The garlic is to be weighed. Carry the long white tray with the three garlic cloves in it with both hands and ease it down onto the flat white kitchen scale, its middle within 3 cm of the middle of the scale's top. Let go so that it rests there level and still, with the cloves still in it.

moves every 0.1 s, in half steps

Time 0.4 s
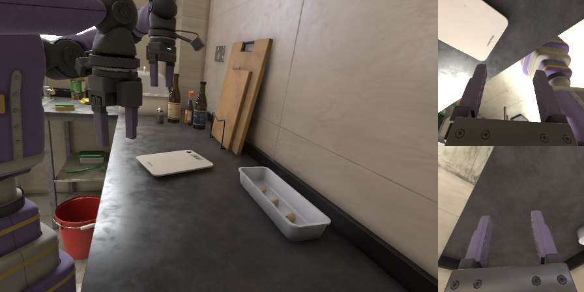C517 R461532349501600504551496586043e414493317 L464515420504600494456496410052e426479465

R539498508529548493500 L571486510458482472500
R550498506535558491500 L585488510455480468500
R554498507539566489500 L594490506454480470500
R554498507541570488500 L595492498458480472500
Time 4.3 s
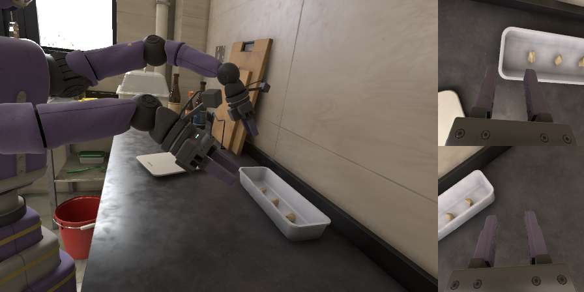C517 R511544351588547488480512403029e421526328 L530546434550586506531488406030e451494443

R494540499e506550503 L494540499e508550501
R494536497e508548503 L494536499e508546499
R496536500e508548503 L494536499e508548499
R496540500e508550503 L494540499e508550501
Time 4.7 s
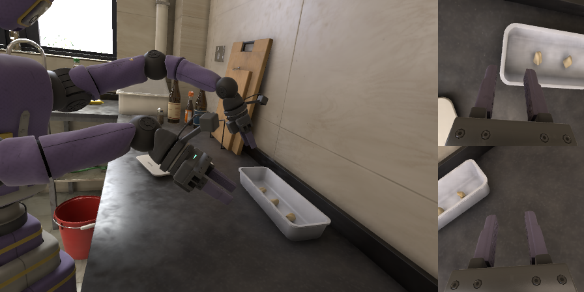C517 R511553351587547488480512403029e422538327 L530555434551586506531488406030e451504444

R496538500e508550503 L494538499e508550501
R494536499e506550503 L494534499e508548501
R494526499e508546503 L492526499e506542501
R496512500e508534503 L492514499e504532498
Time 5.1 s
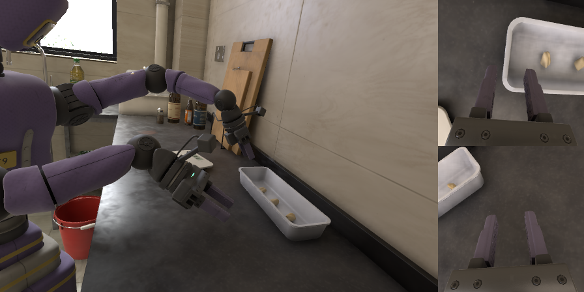C517 R511561351587547488480512403029e423549326 L530563434550586506531488406030e451513446

L494502499e504518496
hold
R494498499
hold
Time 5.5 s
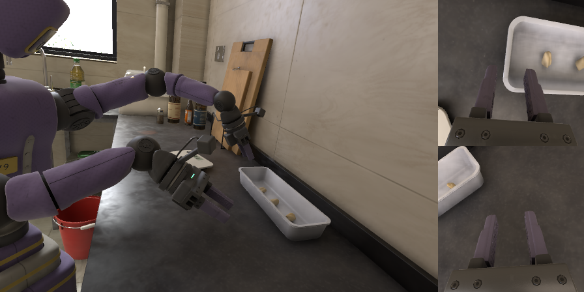C517 R511561351588547488480512403029e423550326 L530563434551586506531488406030e451515447

hold
L500518498
L508536501
L510542501
